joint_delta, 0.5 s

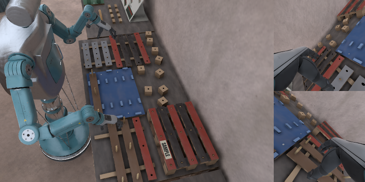R joints 12 50 -8 109 48 -68 9, 461 -360 131, 0 1 -100, 98 20 0, 83, tips 15 -2 124, 21 95 126, 4 95 126. L joints 18 23 10 132 27 -110 9, 415 320 231, 0 0 -100, -100 0 0, 96, tips 15 12 123, 21 -106 124, 4 -106 125. Torso joints 416. Base. Camera 527 -988 1245, 7 62 -78, 100 -5 5

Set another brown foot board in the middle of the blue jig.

R566521506279614570306501t500499500i500500500m500500500 B500500500
